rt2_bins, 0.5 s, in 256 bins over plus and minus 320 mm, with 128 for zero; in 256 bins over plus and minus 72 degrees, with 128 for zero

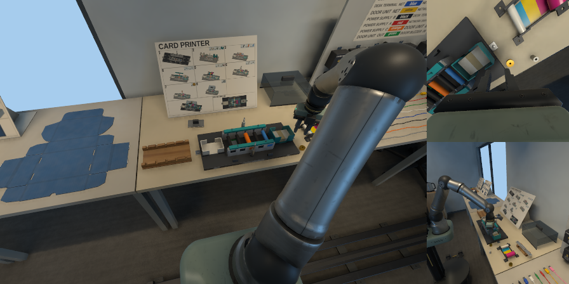R 457 -341 103, 0 0 -100, -51 -86 0, 30. Base. Head -11 50. Camera 7 135 672, 62 -13 -77, -20 -98 0

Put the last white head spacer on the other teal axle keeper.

0 107 91 115 128 128 104 186 128 128 128 128 128
